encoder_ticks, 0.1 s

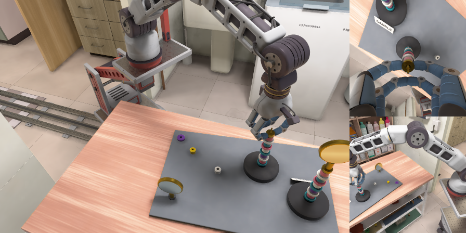R joints 5 50 58 0 71 104, 993 -61 1023, 1 1 -100, -33 -94 -1, 16, tips 19 -15 129, 18 17 129, -18 5 129, -18 -5 129. Torso joints 429. Base. Camera 1229 -546 1607, -57 41 -71, 64 76 -7
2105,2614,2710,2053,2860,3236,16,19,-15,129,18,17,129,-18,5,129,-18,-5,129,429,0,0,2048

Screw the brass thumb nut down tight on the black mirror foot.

2105,2614,2713,2059,2857,3271,2,19,3,118,18,-11,111,-18,-20,108,-18,20,108,429,0,0,2048
